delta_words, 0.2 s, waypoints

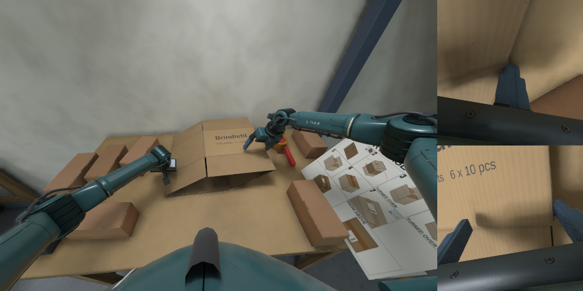R 182 465 520, -30 92 24, 95 25 19, 110. L -268 584 465, -22 92 33, -97 -17 -19, 0. Base. Head -4 41. Camera 600, 0 66 75, 100 0 0

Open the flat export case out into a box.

R left 26 up 35 near 21 tipnear 4 ccw 1 tipleft 2 close 2 L right 41 up 26 near 13 cw 3 tipright 7 open 1 B500500500
